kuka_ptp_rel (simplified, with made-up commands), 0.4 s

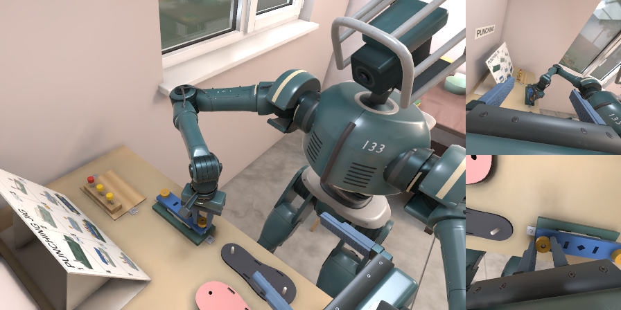R joints 71 53 -81 120 -103 90 34, 379 -200 65, -1 0 -100, 53 -85 0, 27. L joints 72 31 -25 77 -54 89 -28, 497 123 444, -13 -98 -18, -96 8 27, 110. Torso joints 366. Base. Camera 722 197 782, -56 -51 -66, -73 68 9

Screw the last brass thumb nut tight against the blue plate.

R: PTP_REL {A1 -1.82, A2 -0.28, A3 2.17, A4 -0.31, A5 -0.35, A6 1.21, A7 51.23}
R: GRIP(0.2)
